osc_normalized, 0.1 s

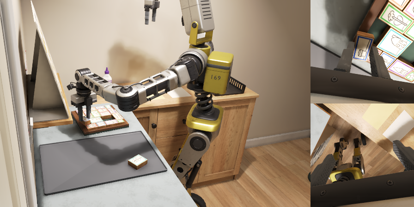R 387 -253 451, 0 0 -100, 0 -100 0, 110. L 485 337 74, 0 0 -100, -44 -90 0, 30. Base. Camera -180 1444 756, 25 -87 -42, -95 -31 7

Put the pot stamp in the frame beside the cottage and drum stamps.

[0.000, 0.000, 0.000, 0.000, 0.000, 0.000, -1.00, 0.006, -0.047, -0.008, -0.001, 0.001, -0.095, 0.61, 0.000, 0.000, 0.000]
